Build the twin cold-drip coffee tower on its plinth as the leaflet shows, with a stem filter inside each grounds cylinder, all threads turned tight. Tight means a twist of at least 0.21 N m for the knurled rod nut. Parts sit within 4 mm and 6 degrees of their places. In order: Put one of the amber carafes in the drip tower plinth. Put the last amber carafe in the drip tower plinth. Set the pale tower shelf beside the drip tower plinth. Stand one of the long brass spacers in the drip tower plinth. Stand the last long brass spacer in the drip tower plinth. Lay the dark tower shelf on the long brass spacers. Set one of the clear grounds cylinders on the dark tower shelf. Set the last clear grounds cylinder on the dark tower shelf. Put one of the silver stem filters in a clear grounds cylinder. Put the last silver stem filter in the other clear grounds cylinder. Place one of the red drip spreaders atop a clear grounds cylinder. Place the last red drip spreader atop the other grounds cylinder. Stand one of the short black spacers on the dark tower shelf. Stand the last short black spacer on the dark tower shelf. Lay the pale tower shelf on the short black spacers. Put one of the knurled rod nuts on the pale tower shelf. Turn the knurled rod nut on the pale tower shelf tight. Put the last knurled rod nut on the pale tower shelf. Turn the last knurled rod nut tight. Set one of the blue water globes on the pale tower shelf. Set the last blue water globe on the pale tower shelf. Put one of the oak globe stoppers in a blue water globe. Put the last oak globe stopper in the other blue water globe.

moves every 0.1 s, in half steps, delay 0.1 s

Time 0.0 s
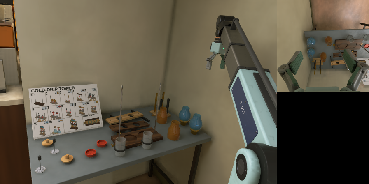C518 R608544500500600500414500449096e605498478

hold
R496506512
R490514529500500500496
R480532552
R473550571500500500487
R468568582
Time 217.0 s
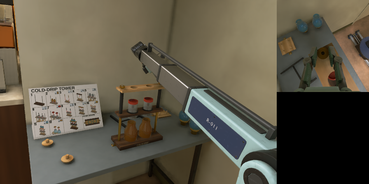C518 R543575532564576506509501400029e516535506

hold
hold
hold
R500500500499500508500
R500498500497500522500
R502496500497500536500
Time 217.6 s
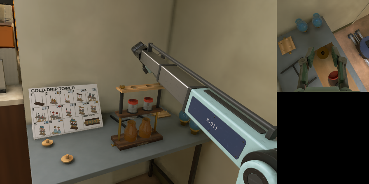C518 R543575532563578506509501400044e516535506

R502496500496500544500
R502498500495500548500
R500500500495500550500
R502502500495500550500
R502502500497500548500
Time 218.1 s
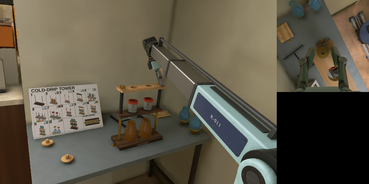C518 R543575532532595503509500400044e533526507

R502504500497500548500
R502504500497500548500
R502504500496500542500
hold
R500500500498500514500
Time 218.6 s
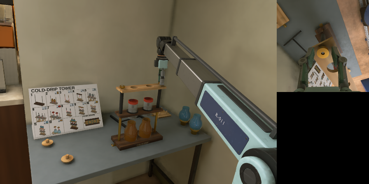C518 R544575532503600500509500400044e546524508

hold
hold
hold
R500500500500542500460
R500500500500586500460
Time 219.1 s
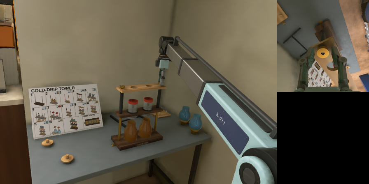C518 R544575532499600500504500400044e549524508

R500500500500618500460
R500500500500630500467
R500500500500632500500
R500500502500634500500
R500500502500634500500
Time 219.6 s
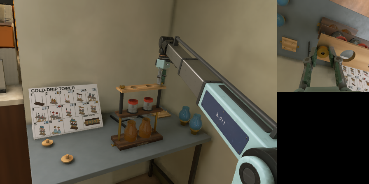C518 R544575532499600500431500428029e549524508

R500500502500634500500
R500500502500634500500
R500500502500634500500
R500500502500634500500
R500500502500634500500
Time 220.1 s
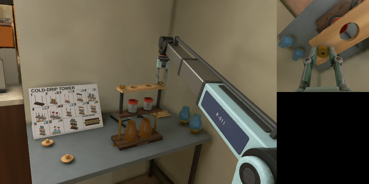C518 R543575532500600501401500516028e549524508

R500500502500634500500
R502500502500634500500
R502500502500634500500
R502500500500634500500
R502500500500634500500
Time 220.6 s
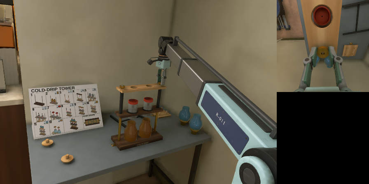C518 R543576532500600500465500594028e549524508

R502500500500634500500
R502500500500634500500
R502500500500634500500
R502500500500634500500
R502500500500620500510
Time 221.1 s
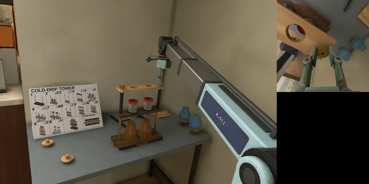C518 R543576532500600500549500587028e549524508

R502500500500548500500
R502500500500464500500
R502500500500400500500
R502500500500370500500
R500500500500360500500
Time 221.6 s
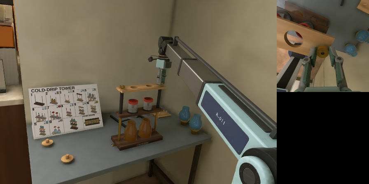C518 R544576532501600500551500586038e549524508

R498500500500360500500
R498500500500360500500
R500500500500362500500
R500500500500360500500
R500500500500360500500
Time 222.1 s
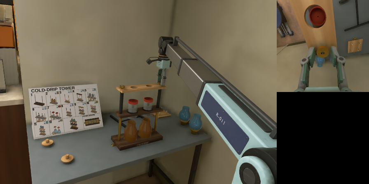C518 R544576532500600500455500589039e549524508

R500500500500360500500
R500500500500362500500
R500500500500362500500
R500500500500362500500
R500500500500360500500
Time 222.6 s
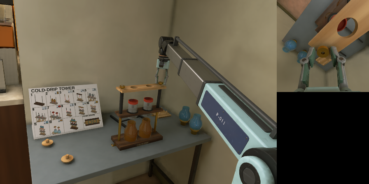C518 R544576532500600501400500500039e549524508

R500500500500360500500
R500500500500360500500
R500500500500362498500
R500500500500362498500
R500500500500360500500
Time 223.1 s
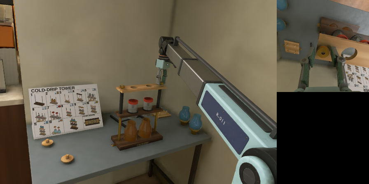C518 R544576532500600500446500416039e549524508

R500500500500360500500
R500500500500360500500
R500500500500362500500
R498500500500362500500
R500500500500360500500
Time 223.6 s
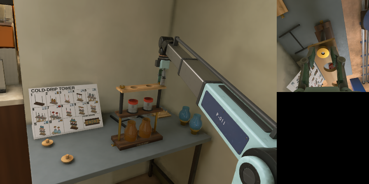C518 R544576532500600500542500409039e549524509

R500500500500360500500
R500500500500360500500
R500500500500376500461
R500500500500450500500
R500500498500536500500
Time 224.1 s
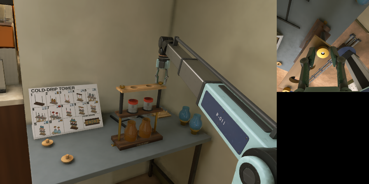C518 R544576532500600500596500472039e549524509

R500500498500600500500
R500500500500628500500
R500498500500636500500
R500498500500638500500
R500498500500640500500
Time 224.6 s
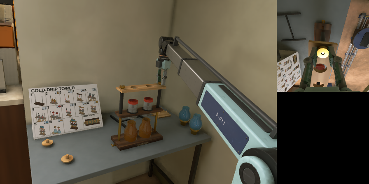C518 R544576532500600500555500416027e549525508

R500498500500640500500
R500498500500640500500
R500498500500640500500
R500498500500640500500
R500498500500640500500
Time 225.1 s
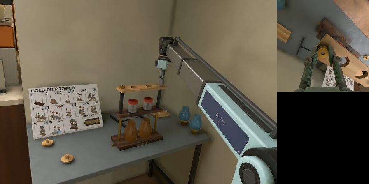C518 R544576532500600500458500409027e549525508

R500498500500638500500
R500498502500638500500
R500498502500638500500
R500498502500640500500
R500498502500640500500
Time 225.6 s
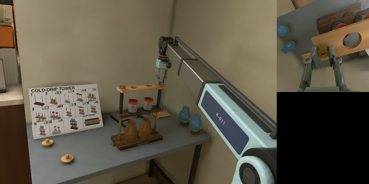C518 R543576532500600500400500496027e549525508

R500498502500640500500
R500498502500640500500
R500498502500640500500
R502498500500640500500
R502498500500640500500
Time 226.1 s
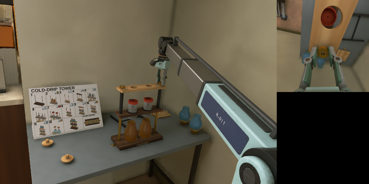C518 R543576532500600500443500582027e549525508

R502498500500640500500
R502496500500638500500
R502496500500638500500
R502496500500640500500
R502496500500640500500
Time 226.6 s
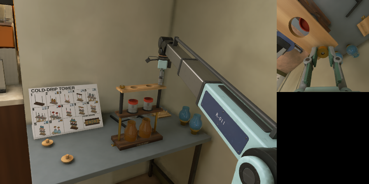C518 R543576532500600500529500596027e549525508

R502496500500632500500
R502496500500594500500
R500496500500552500500
hold
hold
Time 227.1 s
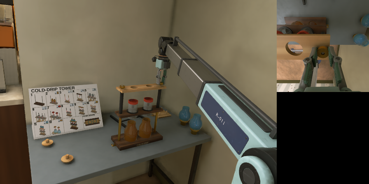C518 R543576532500600500584500554027e549525509

hold
hold
R502496500500456500512
R502496500500412500500
R502496500500376500500
R500500498500366500500
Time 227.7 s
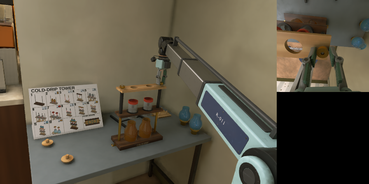C518 R544575532500600500566500575039e549524509

R498502500500362500500
R498502498500362500500
R500500500500360500500
R500500500500360500500
R500500500500360500500
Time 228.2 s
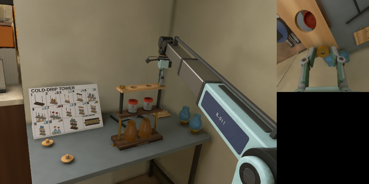C518 R543576532500600500483500599039e549524508

R500500500500362500500
R500500500500362500500
R500500500500360500500
R500500500500360500500
R500500500500360500500
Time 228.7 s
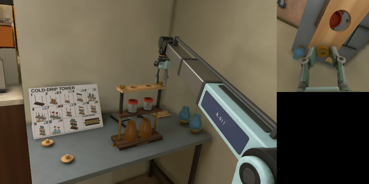C518 R544576532500600500404500529039e549524508

R500500500500362500500
R500500500500362500500
R500500500500360500500
R500500500500360500500
R500500500500360500500
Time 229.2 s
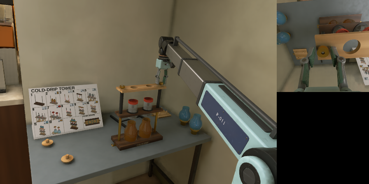C518 R544576532500600500424500435039e549524508

R500500500500362500500
R500500500500362500500
R500500500500360500500
R500500500500360500500
R500500500500360500500
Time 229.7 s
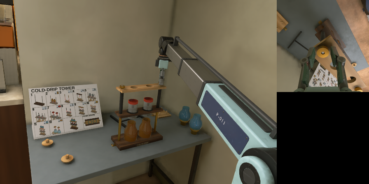C518 R544576532499600500504500400039e549524508

R500500500500362500500
R500500500500362500500
R500500500500360500500
R500500500502374500461
R500500500502450500500
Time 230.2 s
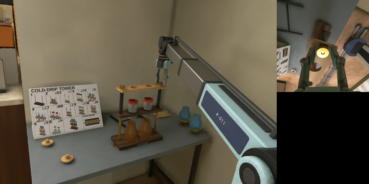C518 R544576532500600499591500458039e549524509

R500498500500536500500
R500498500500600500500
R500500500500628500500
R500500500500636500500
R500500500500638500500
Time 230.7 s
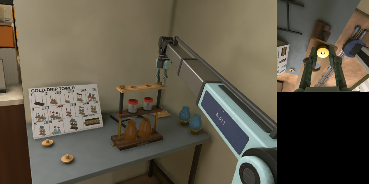C518 R544576532500600500577500436027e549524508

R500500500500640500500
R500500500500640500500
R500498500500640500500
R500498500500640500500
R500498500500640500500
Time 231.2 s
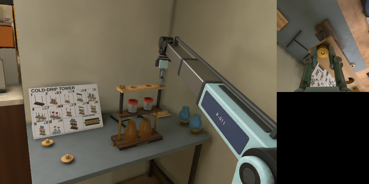C518 R544576532500600500478500403027e549524508

R500498500500640500500
R500498500500638500500
R500498500500638500500
R500498502500640500500
R500498502500640500500
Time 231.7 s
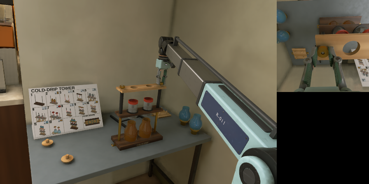C518 R544576532500600500406500466027e549525508

R500498502500640500500
R500498502500640500500
R500498502500640500500
R500498502500640500500
R502498500500638500500
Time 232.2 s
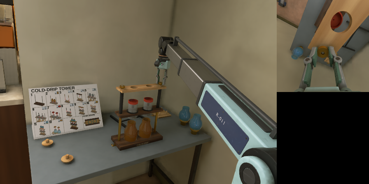C518 R543576532500600500421500562027e549525508

R502498500500638500500
R502498500500640500500
R502498500500640500500
R502498500500640500500
R502498500500640500500
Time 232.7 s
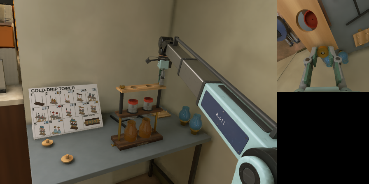C518 R543576532500600500500500600027e549525508

R502498500500640500500
R502498500500632500500
R502498500500594500500
R500498500500552500500
hold
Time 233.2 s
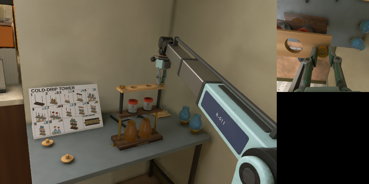C518 R543576532500600500580500560027e549525508

hold
hold
hold
R502498500500456500512
R502498500500410500500
